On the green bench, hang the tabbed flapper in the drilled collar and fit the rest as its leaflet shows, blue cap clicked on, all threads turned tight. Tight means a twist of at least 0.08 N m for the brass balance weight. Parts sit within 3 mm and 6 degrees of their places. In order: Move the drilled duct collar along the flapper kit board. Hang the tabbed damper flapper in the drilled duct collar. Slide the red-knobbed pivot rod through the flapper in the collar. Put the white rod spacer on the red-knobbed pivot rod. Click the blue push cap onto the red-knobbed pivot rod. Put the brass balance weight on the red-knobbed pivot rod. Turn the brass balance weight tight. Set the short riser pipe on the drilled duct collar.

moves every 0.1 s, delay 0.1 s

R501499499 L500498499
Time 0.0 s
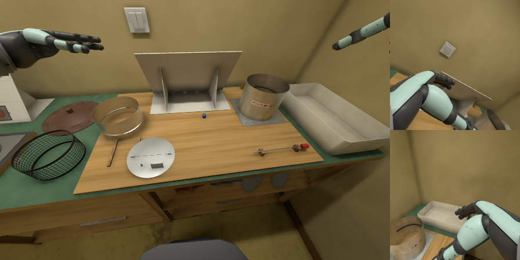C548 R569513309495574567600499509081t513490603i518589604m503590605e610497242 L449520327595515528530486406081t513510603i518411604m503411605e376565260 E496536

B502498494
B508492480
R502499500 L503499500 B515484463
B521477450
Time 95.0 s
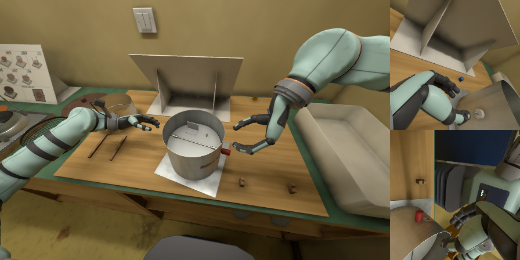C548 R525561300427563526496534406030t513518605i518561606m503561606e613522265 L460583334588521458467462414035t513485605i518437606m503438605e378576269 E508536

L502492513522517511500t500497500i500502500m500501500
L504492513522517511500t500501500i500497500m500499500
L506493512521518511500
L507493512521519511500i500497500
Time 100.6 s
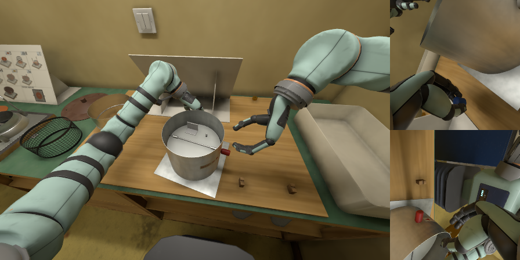C548 R525561300426562526496534406030t513518605i518561606m503561606e612522265 L499592354512597523412500547011t513473604i518450605m504450605e432577306 E508536

R501506498500504496500 L498497498494495501500
R501511498500507493500 L495496498489490501500
R502517498499511490500 L493496497484485500500
R500521498499515488500 L491496496481482500500
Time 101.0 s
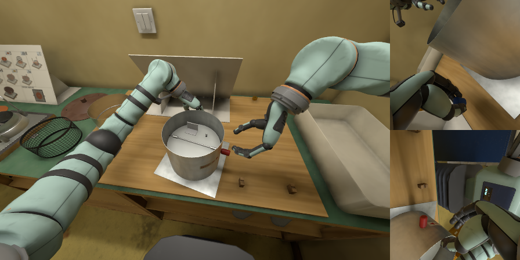C548 R526565300434568532490534406030t513518605i518561606m503561606e612521265 L497591353509599511407504536011t513473604i518450605m504450605e431576306 E508536

R498524498498519487500 L489495496479480501500
R496521499498519489500 L487495496478479501500t502488497i500507498
R495517499498516491500 L486494495478480500500t502486496m500505498
R495511499498511494500 L485494495478480500500t502485495i499509497m500506497
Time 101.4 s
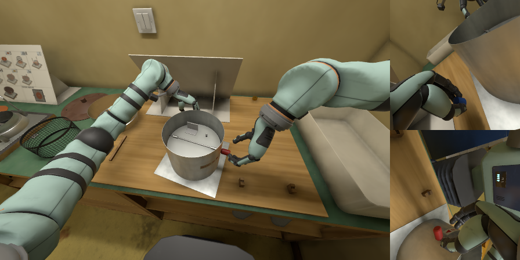C548 R526576300457579544472534410030t513518605i518561606m503561606e610519266 L493590350509598482401510504010t513473604i518450605m504450605e426573306 E508536

R496506500499507497500 L484495495478479500500
R499503499499504499500 L483495494478479500500t501488496i499508497m500505498
L482495493478480501500t501486495i500509497m500505498
L482495493478480501500m500506498e482502492
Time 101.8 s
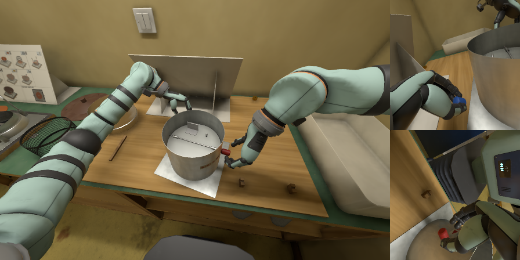C548 R525579301465581546465534413030t513518605i518561606m503561606e608519268 L485588347520585452406503466010t513472604i518450605m503450605e415572303 E508536

L482495493479480500500t501488496i499508497m500505498
L481496492478480500500t501490497i499506498
R499498499 L480496491478480500500t501491497
L480496490478479500500m501504498
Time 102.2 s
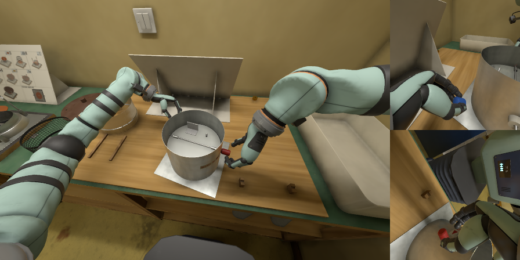C548 R525579301464581546465534413030t513518605i518561606m503561606e608519268 L477586344538566435421487440010t513472604i518450605m503450605e405573298 E508536

L480496489478479500500t501490497
L481497488478479500500t501489497
L482498487478480500500
L483498486478480500500t501490497
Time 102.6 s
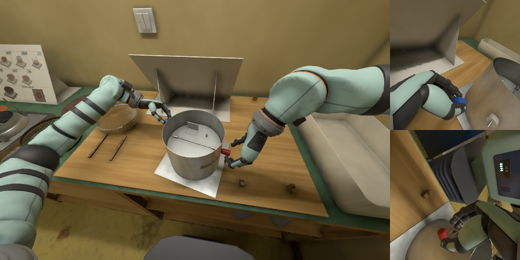C548 R525579301464581546465534413030t513518605i518561606m503561606e608519268 L469584339559544432443464426010t513473604i518450605m503450605e392571289 E508536

L484499485478480500500
L485499483478480500500
L487500483479481500500
L492501483483484500500
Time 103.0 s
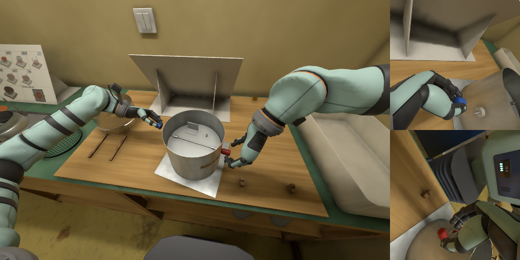C548 R525579301464581546465534413030t513518605i518561606m503561606e609519268 L464584333577525441463442427010t513473604i518450605m503450605e383568281 E508536

R501499499 L497500485486487500500
L503499489491492500500
L507499492496497500500
L508499495
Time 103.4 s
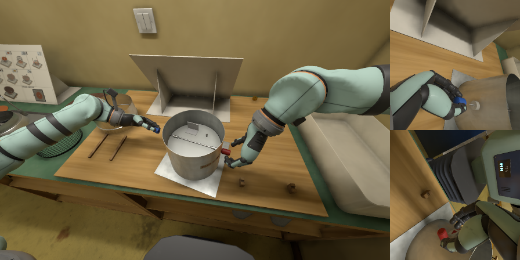C548 R525579301465581546465534413030t513518605i518561606m503561606e609519269 L464584328586515451475429434010t513473604i518450605m503450605e377563273 E508536

L506499497
hold
hold
hold
hold
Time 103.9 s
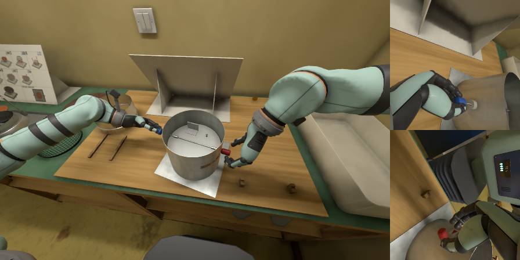C548 R525579301465581546465534413030t513518605i518561606m503561606e609519269 L465584328586515451475429434010t513473604i518450605m503450605e377564273 E508536

hold
L502498499
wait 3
R500500500 Lt501488496i499507497
R499502500t500503500i499497500m500497500 L501499498500499499500t501487495i499508497m500505498
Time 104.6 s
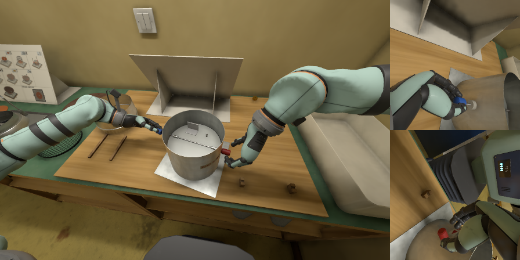C548 R525579301465581546465534413030t513518605i518561606m503561606e608519269 L466584328586515451475429434010t513473604i518450605m503450605e377564274 E508536

R498504502t500507499i499496499m500497499
R498506503t500502500i500498500 L501499498499499498500t501487496
R498507503m500499500 L502499498499498498500
R498507503501500499500t500501500i500498500m500498500 L502499498499498498500
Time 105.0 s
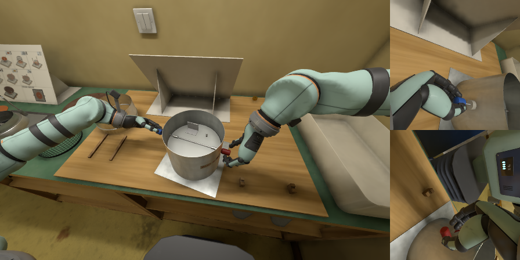C548 R524581302465581546465534413023t513522604i518558605m503558605e607520270 L466584328587513452475429434010t513472604i517450605m503450605e377564273 E508536

R498505502t500505500i500495500m500496500 L502499497499499498500
R499502501500500500500i500495500m500495500
Rt500504500i500495500m500495500
Rt500504500i500495500m500495500
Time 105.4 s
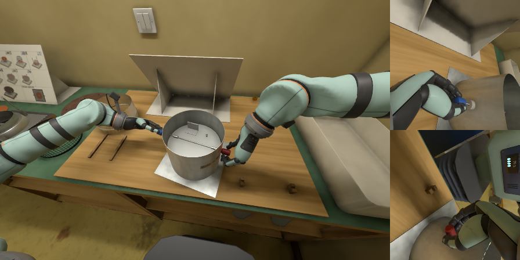C548 R523584304465582546465534413017t513525605i518554605m503555605e606521272 L467584327588510453474429435010t513472604i517450605m503450605e377565272 E508536

Rt500500499i500499500m500499500
Rt501508497i500495498m500499499
Rt501516495i499491497m500496498
Rt502521493i499488495m500494497
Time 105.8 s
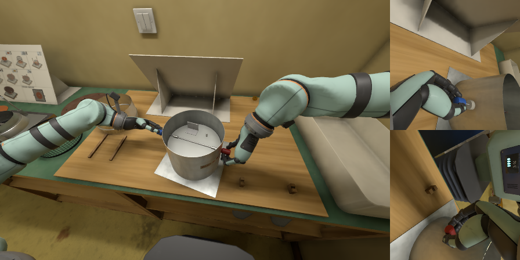C548 R523584304465582546465534413014t513526604i518552605m503553605e606521272 L467584327588510453474429435010t513472604i517450605m503450605e377565272 E508536

Rt502519493i499488495
Ri499487495m501493497
hold
hold
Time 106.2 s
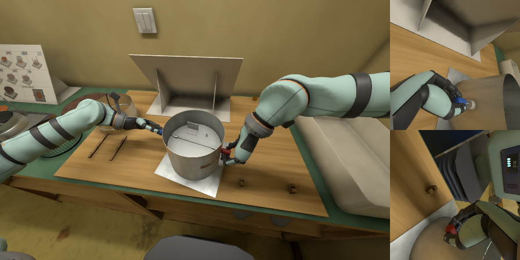C548 R523584304465582546465534413012t513528604i517552605m504552605e606521272 L467584327588510453474429435010t513472604i517450605m503450605e377565272 E508536

hold
L501498499
L502498499
L503498498
L504498498
L505498497500501500500
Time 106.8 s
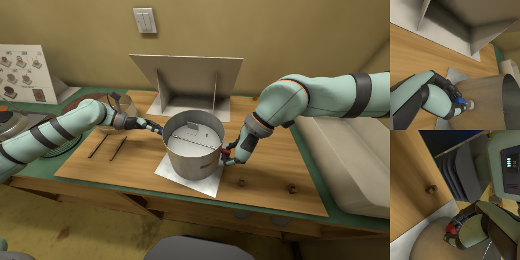C548 R523584304465582546465534413012t513528604i517552605m504553605e606521272 L468584327588511453474429435010t513472604i517450605m503450605e377565273 E508536

L506498497
R500499499 L506498497
L505498497
R499499499 L504498497
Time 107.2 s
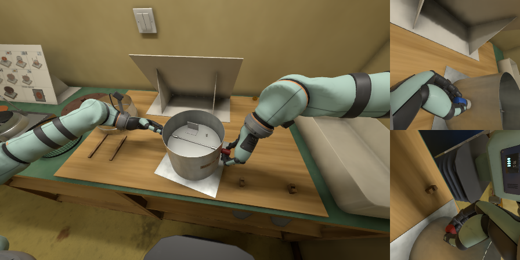C548 R523584304465582546465534413012t513528604i517552605m504553605e606521272 L470584326587510453473429435010t513472604i517450605m503450605e377566274 E508536

R498499500 L504499497
R498499500 L504499497
R497499500 L505498497t500485495i500509497
L505498497t501483494i500510496m501506498
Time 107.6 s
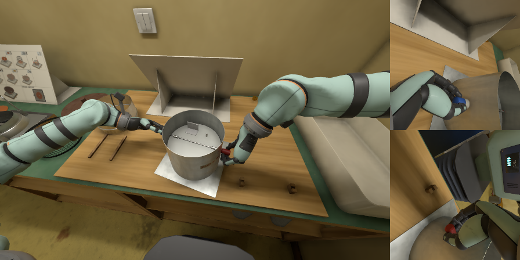C548 R522584304465582546465534413012t514527604i517552605m504552605e606521273 L471584326587511453474429435010t513472604i517450605m503450605e378566274 E508536

R498499501 Lt501481493i500511496
L504499497
Rt499518493m499494498 Lm500507498
R498499500 L503499497i499508497
L502499497
R499499500 L500499498
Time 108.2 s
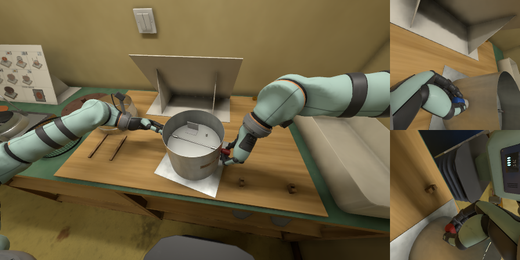C548 R522584304465582546465534413012t514528604i517552605m504552604e605521273 L471584326587511453474429435008t513471604i519453604m503450605e378566274 E508536

L499499499
R500498499 L498499499
R501498499 L498499499
R501499499 L497499500m501508496
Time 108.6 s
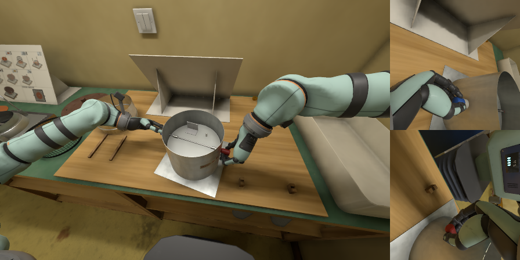C548 R522584304465582546465534413012t514528604i517552605m503552605e605521273 L470584326587510453473429435008t513471604i519452604m503449606e377566274 E508536

R501499498
L497499500t501481493i498510497m501510496
hold
hold
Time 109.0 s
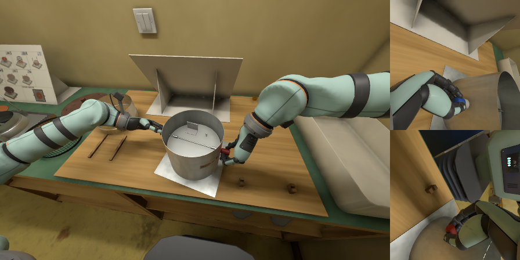C548 R522584304465581546465534413012t513528604i517552605m503552605e606521273 L470584326587510453473429435008t513471604i518452605m503449606e377566274 E508536

Rt500518494
hold
hold
hold
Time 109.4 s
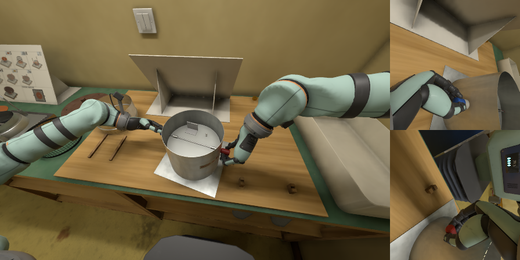C548 R522584304465581546465534413012t512527604i517552605m503552605e606521272 L470584326587510453473429435007t513471604i518452605m503450606e377566274 E508536

Rt500514495i500490496m501495498 Lt501485495i500507497m501508497
R501499499t500505499i500497499m500498500 Lt500495499i500503499m500503499
Rt500499500i500501500m500501500 L499499500t500501500i500499500m500499500
Rt500499500i500501500m500501500 L499499500t500501500i499499500
Rt500498500i500502500m500502500 Lt500501500i499498500m500498500
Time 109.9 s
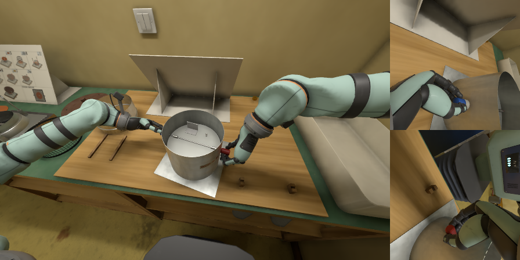C548 R523584304465582546465534413016t512525605i516553605m503554605e606521272 L470584326587510453473429435011t513474605i518451605m503448606e377566274 E508536

Rt500498500i500502500m500502500 Lt500501500i500498500m500497500
Rt500494500i500505500m500506500 Lt500505499i500493499m500494499
Rt501493500i501506500m500506500 Lt500510499i500487500m500491499
Ri501505500 Li500490500
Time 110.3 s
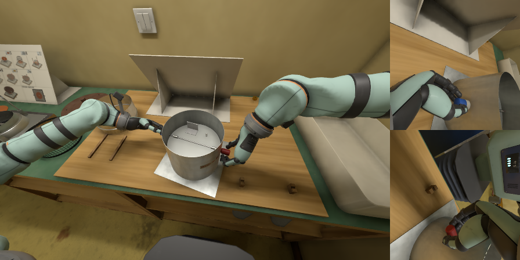C548 R523584304465582546465534413025t512521605i517558605m503559605e606521272 L470584326587510453473429435022t513478604i518444605m503443606e378566273 E508536

Ri501503500 Lt499505500m501496500
Li500499500
Lt500499500
Rm501500500 Lt500499500
hold
L501498498
R501498498
R502497497 L499498499
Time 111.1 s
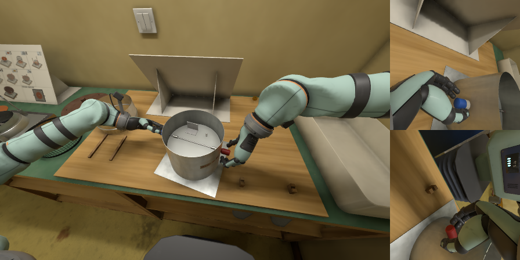C548 R523584304465582546465534413031t513518604i518561605m504561605e606521272 L470584326587510453473429435031t513483604i518439605m504439605e377566273 E508536

R504494496 L496498502
R505491494 L492498504
R507490493 L489497505
R507489493 L489497504
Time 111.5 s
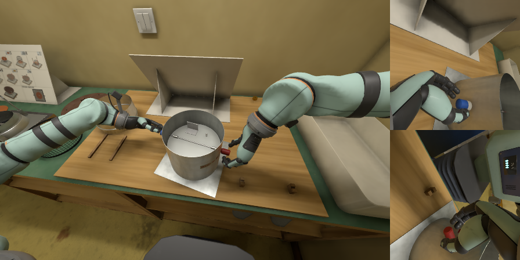C548 R524582302465582546465534413031t513518604i518561605m504561605e607520270 L468584327587510453473429435031t513483604i518439605m504439605e377565273 E508536

R505491494e503494494 L492497503
R503494496 L495498502
R502497497 L497498501
hold
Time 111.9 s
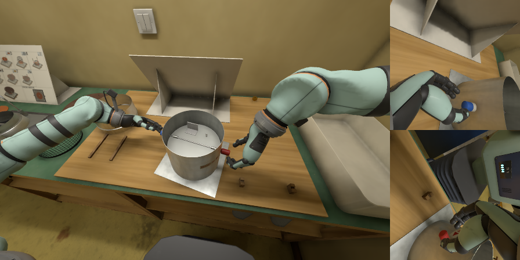C548 R526579301465582546465534413031t513518604i518561605m504561605e609518268 L464584330587510452473429435031t513483604i518439605m504439605e377565273 E508536

hold
hold
R500493495 L499494498503499502500
R499487490 L496487498506498504500
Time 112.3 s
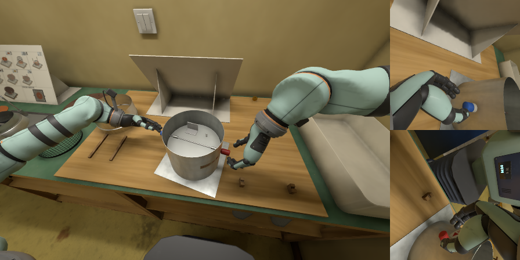C548 R526579300465582546465534413031t513518604i518561605m504561605e609518267 L463583330587511453474429435031t513483604i518439605m504439605e377565273 E508536

R498478483 L493476499510496507500
R497469477 L492465499515494510500
R497465474 L493456498518493513500
R498467474 L495451497519493515500
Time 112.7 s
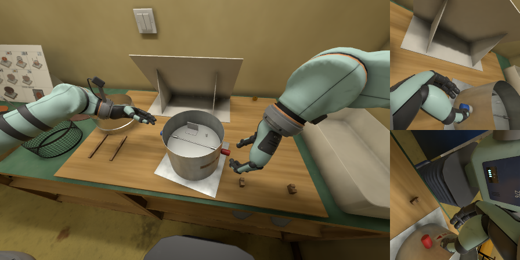C548 R525568293465581546465535413031t513518604i518561605m504561605e611514263 L460572330588530463487440421031t513483604i518439605m504439605e374554269 E508536

R499475481 L497448495520493515500
R499484488 L498449494519493514500
L498453493518493513500
R500497498 L497459493515494511500
